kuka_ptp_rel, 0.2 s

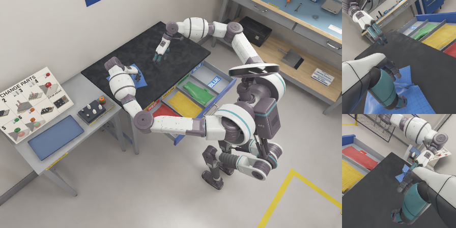R joints 132 33 -92 79 122 -66 -49, 825 -25 930, 0 1 -100, -1 100 1, 57, tips 21 19 153, 30 96 154, 6 97 154. L joints 116 39 -69 64 112 -89 -73, 867 243 873, 0 0 -100, 13 99 0, 57, tips 21 -19 153, 30 -96 155, 6 -97 155. Torso joints 282. Base. Camera -5 928 2158, 31 -44 -84, -75 -66 7

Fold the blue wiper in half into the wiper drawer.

R: GRIP(57.5)
L: PTP_REL {A1 -0.44, A2 -0.08, A3 0.06, A4 0.03, A5 -0.19, A6 0.20, A7 -0.38}
L: GRIP(72.1)
L: SET_thumb({thumb_x 0.0, thumb_y 4.0, thumb_z 0.0})
L: SET_index({index_x 0.0, index_y -4.0, index_z 0.0})
L: SET_middle({middle_x 0.0, middle_y -4.5, middle_z 0.0})
